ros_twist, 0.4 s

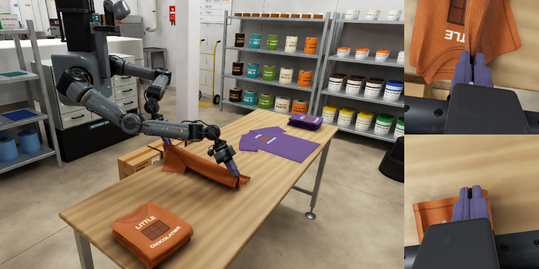R 804 -398 88, 52 -36 -77, -56 -83 0, 4. L 461 -146 103, 45 -31 -84, -57 -82 0, 7. Base. Camera 691 -1452 730, -4 92 -40, 100 5 2

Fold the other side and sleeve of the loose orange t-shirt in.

right_twist: {linear: {x: 0.045, y: 0.066, z: 0.073}, angular: {x: -0.02, y: -0.05, z: 0.00}}
right_gripper: {position: 0.001}
left_twist: {linear: {x: 0.063, y: 0.094, z: 0.105}, angular: {x: -0.05, y: -0.07, z: 0.00}}
left_gripper: {position: 0.008}
cmd_vel: {linear: {x: 0.000, y: 0.000}, angular: {z: 0.000}}
